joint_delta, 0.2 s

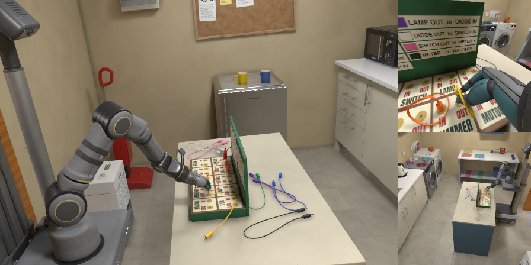R joints -25 35 26 115 74 -42 11, 455 319 82, 35 56 -75, 76 -63 -12, 2, tips 9 28 106, 13 46 106, 6 38 52. Torso joints 543. Base. Camera 461 -809 756, -2 93 -37, 100 -2 -9

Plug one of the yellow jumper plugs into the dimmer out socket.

R519477500510489525510499t504514496i502488496m500500500 B500500500
